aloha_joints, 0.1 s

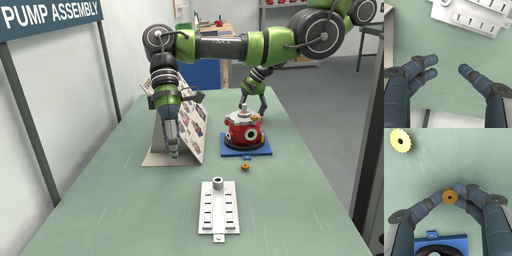R joints -27 -23 98 -21 -39 -148, 340 -113 877, 0 0 -100, -99 -13 0, 13, tips 0 -15 145, 12 15 147, -12 15 146. L joints 14 11 86 -41 -100 -89, 496 398 1003, 0 0 -100, -36 93 0, 30, tips 0 24 145, 12 -23 147, -12 -23 146. Torso joints 842. Base. Camera 280 959 1319, 26 -87 -41, -97 -24 -9
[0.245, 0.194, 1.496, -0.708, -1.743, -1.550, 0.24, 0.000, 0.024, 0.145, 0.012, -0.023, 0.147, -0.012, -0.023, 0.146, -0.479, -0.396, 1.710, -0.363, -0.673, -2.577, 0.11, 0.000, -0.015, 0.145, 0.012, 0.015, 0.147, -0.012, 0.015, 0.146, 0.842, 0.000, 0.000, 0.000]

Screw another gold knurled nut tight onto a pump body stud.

[0.245, 0.194, 1.496, -0.708, -1.743, -1.550, 0.24, 0.000, 0.024, 0.145, 0.012, -0.023, 0.147, -0.012, -0.023, 0.146, -0.482, -0.397, 1.721, -0.362, -0.683, -2.579, 0.00, 0.000, -0.004, 0.141, 0.012, 0.005, 0.143, -0.012, 0.006, 0.143, 0.842, 0.000, 0.000, 0.000]
